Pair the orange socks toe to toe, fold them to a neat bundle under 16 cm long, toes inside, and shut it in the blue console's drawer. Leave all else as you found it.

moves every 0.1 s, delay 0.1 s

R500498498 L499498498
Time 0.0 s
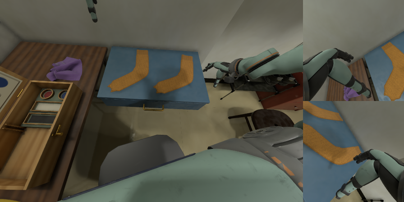C564 R578599330500600500473500596081t513490603i518589604m503590605e611499267 L461540340500600500527500404080t513510603i518411604m503410605e410530283 E484554

B501497500
B505488499
B510476498
B514465498
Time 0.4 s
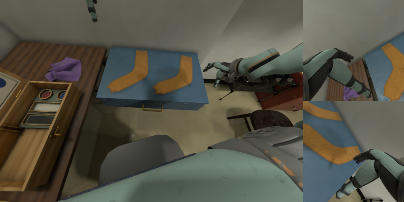C564 R579598331501600500473500596081t513490603i518589604m503590605e611499267 L461539340501600500527500404080t513510603i518411604m503410605e411531284 E484554

B518456497
B521450496
B522445496
R499498498 B523443496
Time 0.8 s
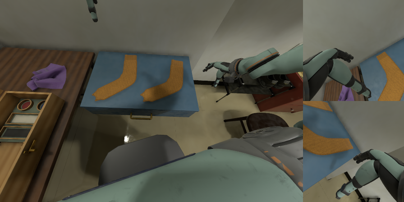C564 R578599330500600500473500596081t513490603i518589604m503590605e608499265 L461540340500600500527500404080t513510603i518411604m503410605e407530281 E484554

L499498497 B523443496
B522447496
B519452497
B516460497
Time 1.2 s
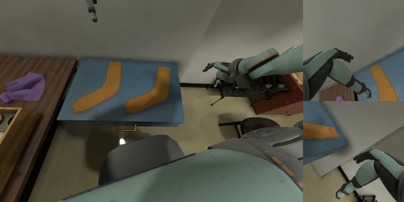C564 R578599330500600500473500596081t513490603i518589604m503590605e607499265 L460540339500600500527500404080t513510603i518411604m503410605e407530281 E484554

B512470498
B508481499
L496498496
hold
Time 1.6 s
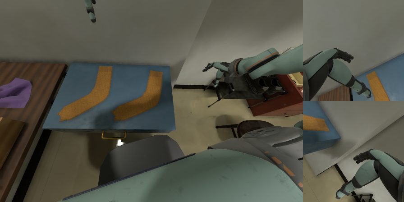C565 R577599329500600500473500596081t513490603i518589604m503590605e609499265 L460540339500600500527500404080t513510603i518411604m503410605e407530281 E484554

hold
hold
hold
hold
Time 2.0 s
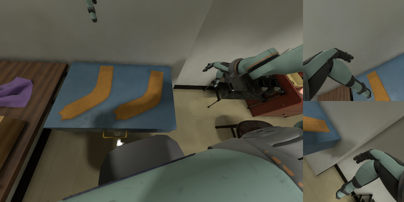C564 R578598330500600500473500596081t513490603i518589604m503590605e611499267 L461540340500600500527500404080t513510603i518411604m503410605e410530284 E484554

hold
hold
hold
E509500
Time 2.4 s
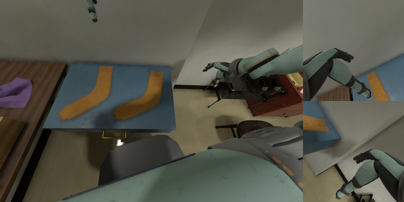C564 R578599330500600500473500596081t513490603i518589604m503590605e611499267 L460540340500600500527500404080t513510603i518411604m503410605e410530283 E484554

E531502
E558503
E574504
E568503
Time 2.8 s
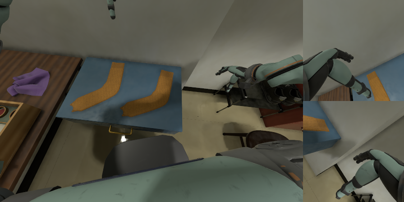C565 R592598317500600500488500599081t513490603i518589604m503590605e615499250 L477539344500600500512500401080t513510603i518411604m503410605e419530296 E493554

hold
hold
hold
hold
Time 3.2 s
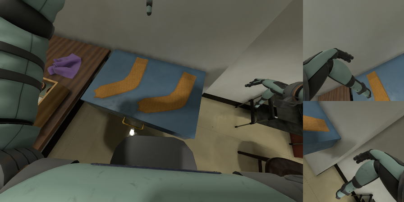C566 R606598299500600500506500600081t513490603i518589604m503590605e616499228 L499539347500600500494500400080t513510603i518411604m503410605e432530310 E504555

hold
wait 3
R501498501501502500500
R503498507504507501500
R505499514506512503500e519524494
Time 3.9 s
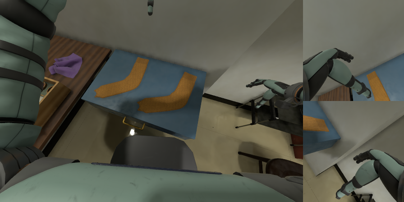C566 R607598299500600500508500600081t513490603i518589604m503590605e616499228 L499539347500600500493500400080t513510603i518411604m503410605e432530310 E504555

R504501519507516505500e525536494
R499505523507519506500e527546500
R490508527504520507500e526554512
R477510529501517507500e522559524
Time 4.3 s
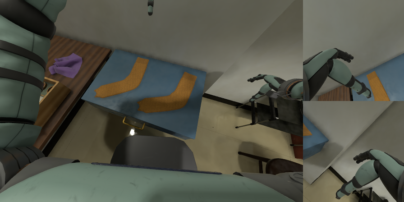C566 R608599308494599511531492595081t513490603i518589604m503590605e626513226 L499539347500600500493500400080t513510603i518411604m503410605e432530311 E504555

R462510530498512506500e514559538
R449506529495507504500e504553552
R443500526494502500500e492541560
R442493521494497496500e484529560
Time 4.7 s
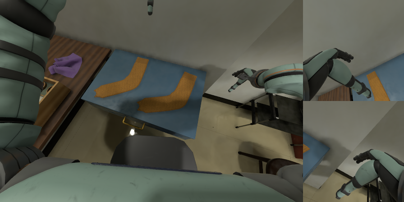C566 R593604321486599509550499587081t513490603i518589604m503590605e632537241 L499539347500600500493500400080t513510603i518411604m503410605e432530310 E504555

R445488516495494493500e478517557
R454485511497493491500e477507548
R465486506499493492500e481503535
R479490503500495495500e486501522
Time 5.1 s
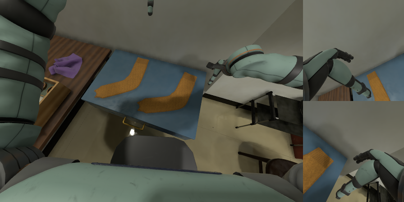C566 R570601328495600500544502590081t513490603i518589604m503590605e624545265 L499539346500600500493500400080t513510603i518411604m503410605e433530310 E504555

R491495501500498498500
R498497499
hold
hold
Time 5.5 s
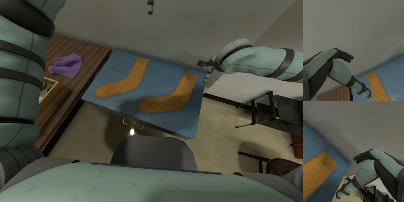C566 R564598329500600500540500592081t513490603i518589604m503590605e620545271 L499539346500600500493500400080t513510603i518411604m503410605e433530310 E504555

hold
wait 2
R499497498
hold
hold
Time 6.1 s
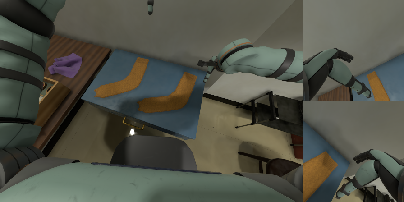C566 R564598329500600500540500592081t513490603i518589604m503590605e620545270 L499539346500600500493500400080t513510603i518411604m503410605e433530310 E504555

R497501502t500501500i500499500m500499500 L498511492500506500500t500499500i500501500m500501500
R496504505500501500500t500506501i500494501m500493500 L496523485500513500500t500494501i500506501m500507500
R495505506t500511501i500488501m500488500 L494529482500516500500t500489501i500512501m500512500
R495505506t500515501i500486501m500488500 L494532480500517500500t500485501i500514501m500512500e487544499
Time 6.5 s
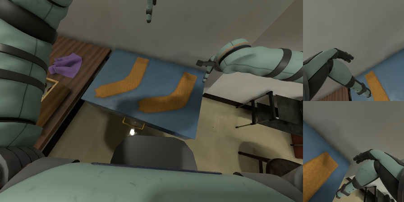C566 R564599330500600500540500592081t513491604i518587605m503588605e619546272 L498544343500600500484500401080t513509604i518413605m503412605e429535311 E504555

R495505506500501500500t500513500i500488500m500488500 L495533479500518500500t500487500i500512500m500512500
R496505506t500512500i500489500m500488500 L495533479499518500500t500488500i500511500m500512500
R495505506t500512500i500489500m500488500 L495532480499518500500t500488500i500511500m500512500
R495506506501501499500t500513500i500489500m500488500 L495532480500517500500t500487500i500511500m500512500e493547487
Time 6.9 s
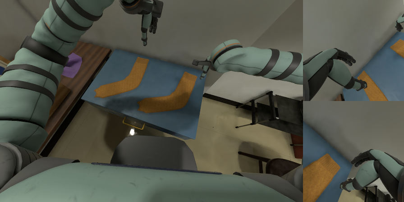C566 R562602333500600500541501591053t513507604i518571605m503573605e617548275 L496559335500600500458500409052t513493605i518429605m504427605e423554309 E504555

R495506506t500505500i500498500m500499500 L495533480500517500500t500495500i500502500m500501500e495548484
R496505506500501500500t501519496i500489498m500494499 L495533480499518500500t501482496i500511498m500505499e494545482
R496505506t500501500i500496500m500496500 L495533480499518500500t500499500i500504500m500504500e494543479
R496505507500501500500t500507499i500493499m500495499 L495533480500517500500t500498500e496541476
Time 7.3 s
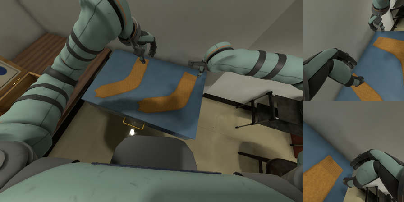C566 R560606337500600500542500591033t513518604i518563605m503565605e615551278 L495575326500600500435500424033t513482604i518437605m504435605e420574302 E504555

R495505506t502520493i499484495m500490497 L495533480500517501500t500502501i500500501m500501500e496539474
R495505506501501500500t500501500i500498500m500499500 L495533479500518501500t501483495i500512497m500505498e497536473
R496506506t500493501i500505501 L495533479500518500500t500501500i500500499m500502500e496534471
R496507506500501500500 L495533480499518500500i500498500e497531470
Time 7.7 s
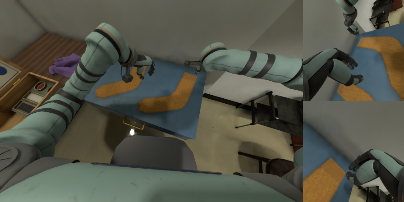C566 R559609340500600500544500590006t514534601i517549603m503556603e612554280 L492590318500600501417500444022t513476604i518443605m504440605e418592291 E504555

R496509507t499491502 L495535479500518500500m500499501e497529467
R495511507500501500500 L495536478500518500500e497526465
R495515507 L495537477500517500500e497524465
R495518507501501500500 L495537478500515501500e497520466
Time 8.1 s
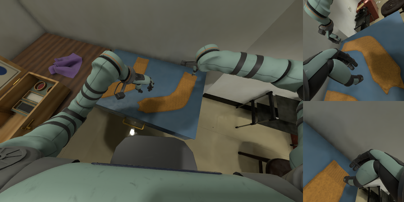C566 R557613344500600499545500589027t513520604i517559605m503559605e609557283 L490606309500600500405500469025t513479604i518442605m504442605e416605276 E504555

R496516506 L496531481500512501500e498515471
R497512504 L496522486500509500500e499510478
R498507501 L498512491500505500500
hold
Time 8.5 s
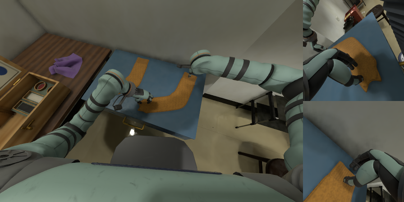C566 R555621347500600500546500589027t513519605i517559605m503559605e606562284 L489621301500600500401500488026t513480604i518442605m504441605e415613263 E504555

hold
R500498499
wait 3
L499497499
hold
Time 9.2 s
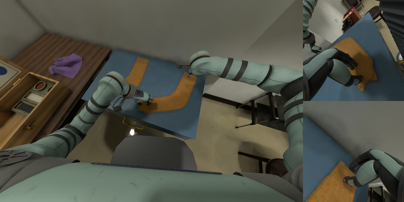C566 R555622347500600500546500589027t513519605i517559605m503559605e605562284 L489622300500600500401500489026t513480604i518442605m504441605e415613262 E504555

hold
hold
R501503499500501500500 L500504499500501500500
R502507500 L501508500
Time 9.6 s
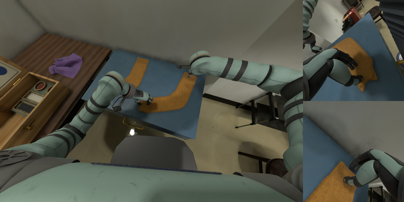C566 R555622347500600500546500589027t513519605i517559605m503559605e605562284 L488622300500600500401500489026t513480604i518442605m504441605e414613262 E504555

R501507500 L501508500
R501504500 L500506499499500500500
R501502499500501500500 L500502499
hold
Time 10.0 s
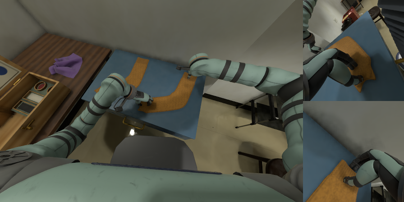C566 R556625347500600500547500588028t513519605i517559605m503559605e605564284 L489625300500600500401500490025t513480604i518442605m504442605e415614260 E504555

hold
hold
R500500499t500505500i500496500m500496500 L501501499t500496500i500504500m500504500
R499500497 L502500500
R499500496t500505500i500496500m500495500 L503500500i500504500
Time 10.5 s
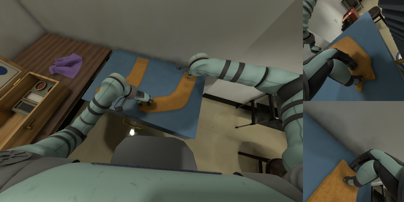C566 R556625347500600500547501588025t512521605i517558605m504558605e605564285 L489625301500600500401500490023t513479604i517444605m504443605e415614261 E504555

R499500497t500505500i500496500m500495500 L503500499t500496500i500504500m500504500
R499500497t500504500i500496500m500495500 L502500499i500504500m500504500
R499500496t500505500i500496500m500495500 L502500500t500497500
R499500496t500505500i500495500m500495500 L503500500t500497500i500504500m500504500
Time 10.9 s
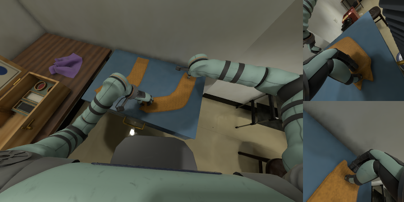C566 R555625346500600500547500588014t512525605i517553605m504552605e605564284 L490625301500600499401500490014t513475604i517449605m504448605e416614261 E504555

R499500497t500504500i500495500m500495500 L503500500t500496500i500504500
R499500497t500505500i500495500m500495500 L503500500m500503501
R499500496t500505500i500495500m500495500 L503500500t500496501i500503501m500503501
Rt500505500i500495500m500495500 Lt500496500i500503501m500504501
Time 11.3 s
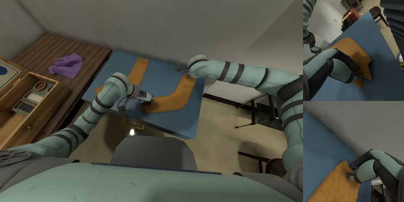C566 R554625345500600500547500588004t512531605i517548605m504547605e605564284 L492625301500600499401500490006t513472604i517454605m504453605e417614262 E504555

R500498499t500505500i500494500m500494500 L500498499t500495500i500504501m500504501
R500488500t500506500i500494499m500494499 L499488501t500493499i500505499m500505500e500497507
R499475502t500506500i500493498m500493499 L498475502i500506499m500506500e498491518
R497464503t501508497i500495498m500496498 L497464503t500494499i500506498m500506499e494483528
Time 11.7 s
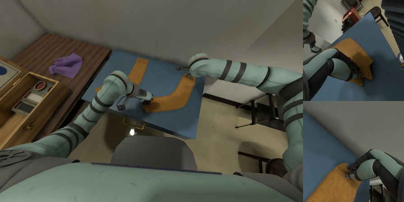C566 R554621345500600500547500588000t512531606i518544606m503543607e605563284 L492621301500600499401500490000t513469605i518456606m504457606e417613263 E504555

R496458503t501515495i499491497m501494497 L497459503i500504498m500502498e493478533
R496460503t502523492i498486495m501491496 L497462503t501486496i499508497m500505497e493477531
R497468502t502525492i498485494m501491496 L497469502t502480492i499510495m500506496e494480525
R499481501 L498481501t502480492m501508496e497488514
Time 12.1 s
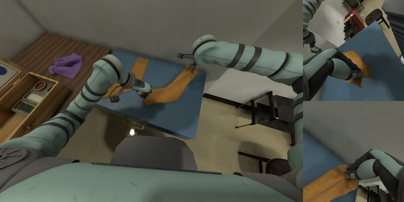C566 R553605346500600500547500588000t513532606i519543606m503541606e606554286 L491605303500600500401500490000t512468605i517462604m503458606e414604276 E504555

R500493500t501524491
hold
Rt502524491
hold
hold
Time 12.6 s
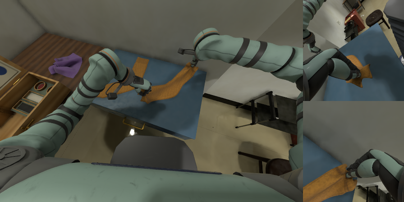C566 R553602347500600500547500588000t513533606i518543606m503540607e605552286 L490602303500600499401500490000t512469605i515463603m504459606e413601280 E504555

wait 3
R485490500502497503500 L488490497500498500500
R469482502505495507500 L474482495501496500500
R459479503507494509500 L465479494501495500500e468485493
R454480504507494509500 L460480493500495500500e466486488
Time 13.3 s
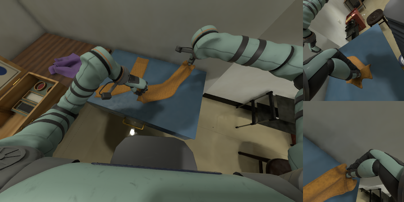C566 R546599347495600503544499590000t513533606i518543606m503540607e603552288 L485598302500600500401500487000t512469605i515463603m504459606e407598280 E504555

R452487505506494509500 L459486495500494500500
R453494507506494510500 L460494497500494500500
R455499509506494510500 L461500498499495500500e474499469
R456505509505495509500 L461505499499496500500e480503466
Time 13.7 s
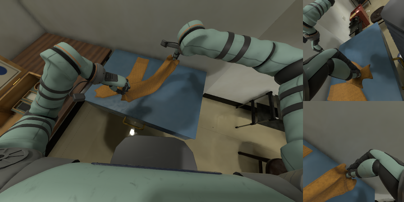C566 R525593351480597511536496593000t513533606i518543606m503540607e594554294 L467593300501600501402501478000t512469605i515463603m504459606e393593271 E504555

R459508510504496507500 L464508502500496501500e486505468
R464510511504496506500 L468510505500497501500
R470512513503497504500 L473512508500498501500
R475514514502498503500i498485493 L477514512500498501500
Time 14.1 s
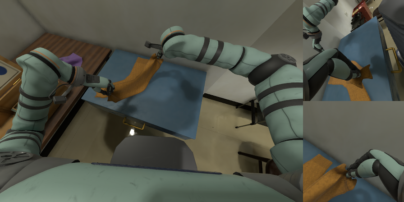C566 R506597356469594515530494595000t513533606i518543606m503540607e583560298 L452596302501600500404501473000t512469605i515463603m504458606e386595257 E504555

R479516516 L479516515
R482518517 L481517517e509511495
R483518517 L482517517e510511498
R484518517 L483517517e509509500
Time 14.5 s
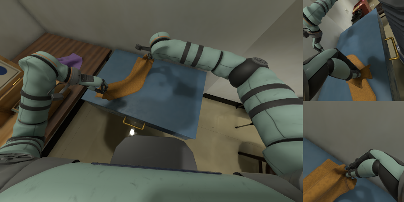C566 R496604363466593516528494596000t514533606i520543606m503540606e571565300 L442604308501600500404501471000t512469605i515463603m504458606e387599251 E504555

R484517517 L484516516e508508502
R485517517 L484516516e508507503
R486519516 L484518516e510507503
R487520514 L486519514e511508503
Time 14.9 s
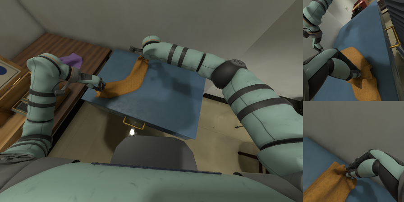C566 R488612371466593516528494596000t514533606i520543606m503540606e559567300 L434612316501600500404501471000t512469605i515463603m504458606e391602251 E504555

R492520509 L491520509e512509501
R496520505 L495519505e511510499
R500513504t500518494i497490496m500496497 L497511501t502485494i502504498m499504497e507506499
R502506503501500500500t500511497i497495498m500499498 L497504498t501491497i502498500m499500498
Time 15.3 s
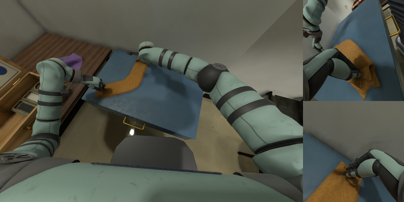C566 R483622376466593516528494596000t514533606i520543606m503540606e548569299 L429622321501600500404501472000t512469605i515463603m504458606e396606251 E504555

Rt499499498i498504500m500507499 L496500498t501502499i501489501m499492499
Rt499502499i498501500m500501499 L496499498t501499500i501493501m500497500
R500499497t500499497i498503499m501506499 L496499498t501506500i501488501m500492500
R500496496t500493498i498508499m501510500 L496497498t500510500i501484500m500489500
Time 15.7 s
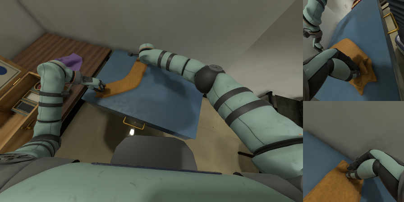C566 R483623377466593517528493596000t513533605i519545606m503544605e547570298 L427623321500600500404500471001t513468604i517455604m503453605e395606250 E504555

R501480497t500486497i497515498m501518499 L498491498t500512500i500481499m500488500
R503465496500501500500t500496499i499505499m500505500 L500485498t500501500i500492500m500499500
R512463488499502498500t500496500i500504500m500503500e521484507 L501484499500500499500t500503500i500498500m500498500
R523468479497503496500t500495502i501503501m499502501 L501487499501500498500t500504500i500501501m500497500
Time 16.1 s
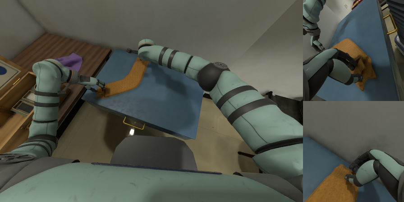C566 R483616376467593517529493596019t513524603i516556604m504557605e550568299 L426620320500600500404500471023t513477605i518439604m503443605e393604250 E504555

R531480471496504495500 L501492499501500497500t500507500i500499501m500493500
R535490467495505494500t500496501 L501496499501500497500t500503500i500501501m500497500
R536493466495506493500t500498500i501502500m500502500 L500498499501500497500t500505500i500497500m500496500
R536494466495506493500t500499500e530495497 L500498499501500497500t500502500i500499500m500499500
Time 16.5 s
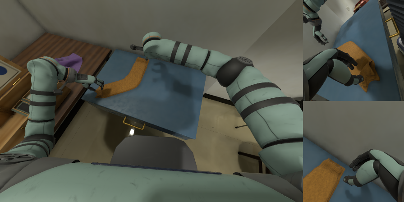C566 R495607365474596514534495594025t513520605i517558605m503558605e565565301 L426617320504600501404504471028t513481605i518439606m503440605e392603250 E504555

R536495466495505493500 L500498499501500498500t500506500i500495500m500495500
R536495466494505493500t500499500i500501500m500501500 L500498500501500498500t500502500i500499500m500499500
R536495466494506493500 L501498500501500497500t500505500i500496500m500495500
R536495466495506493500t500499500i500501500m500501500 L501498499501500497500t500502500i500499500m500499500
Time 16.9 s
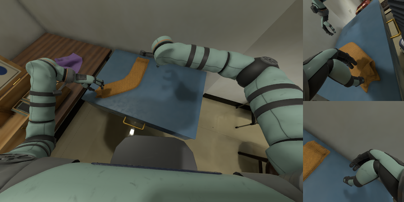C566 R511605350485598510541497591027t513519605i518559605m503559605e579563298 L425617321508600503405509471035t513485605i518436606m503436605e393604250 E504555

R536495466495505493500 L500498499501500497500t500505500i500496500m500496500
R536495467494505493500 L500498499501500497500t500502500i500498500m500499500
R533496470494505493500 L501498499501500498500t500504500i500496500m500496500e505504501
R528496474495505494500 L501498499501500498500
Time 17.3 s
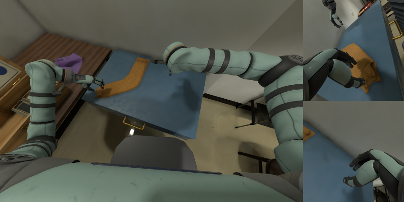C566 R527603336495600504548499588029t513519605i518560605m503560605e591558295 L425617321513599504405514472042t512488605i518433606m503433605e393605249 E504555

R517497484
hold
L500499499
R500499499
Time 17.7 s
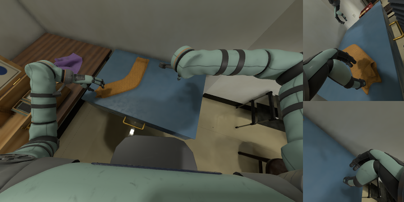C566 R535602329500600500552500586029t513519605i518560605m503560605e596553293 L426617321515599505405516472047t512490605i518431606m503431605e394606249 E504555

hold
hold
L501498499
R502498498 L502498499
hold
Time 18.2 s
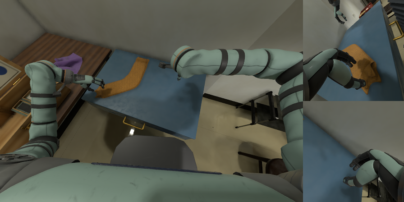C566 R535602328500600500552500586029t513519605i518560605m503560605e595553293 L426617321515599505405516472047t512491605i518431606m503431605e394606249 E504555

R501499499
hold
hold
L500507497500499500500
L500514496500498500500
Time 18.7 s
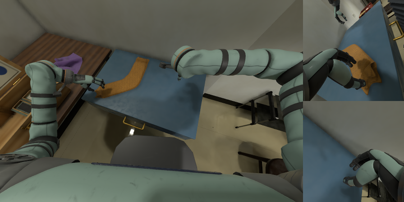C566 R535602328500600500552500585029t513519605i518560605m503560605e596553293 L426617321515599505405516472047t512491605i518431606m503431605e394606249 E504555

L500514496500498500500
L500512497500498500500t500496500i500503500m500503500
L502507498t500494500i500505500m500505500
L503501499
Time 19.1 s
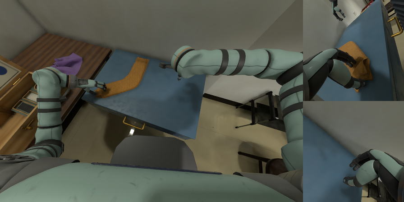C566 R535602328500600500552500585029t513519605i518560605m503560605e596553293 L426624320515599505406516469045t512490605i518432606m503432605e398609245 E504555

L503501500t501495500i500505500m500505500
L504501501t501495500i500506500m500505500
L504501501t501495500i500506500m500505500
L504501501i500506500m500505500e507504503
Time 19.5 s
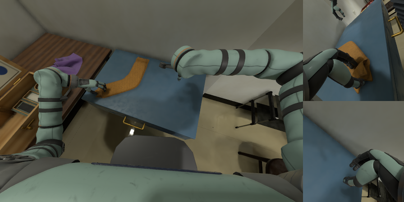C566 R535602329500600500552500585029t513519605i518560605m503560605e596553294 L427624320515599505406515469038t512488605i518438606m503437605e398609246 E504555

L505501500i500506500m500505500
L505501500t500494500i500506500m500505500
L504502500i500506500m500505500
L504502501t501494500i500506500m500506500
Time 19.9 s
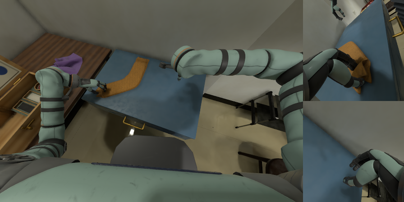C566 R535602329500600500552500585029t513519605i518560605m503560605e596553294 L428624320514599505406515469029t512487605i518446606m503444605e399610247 E504555

L504502501t501493500i500507500m500506500
L504502501t501493500i500507500m500506500
L504502500t500492500i500507500m500506500
L505502500t500492500i500508499m500506500
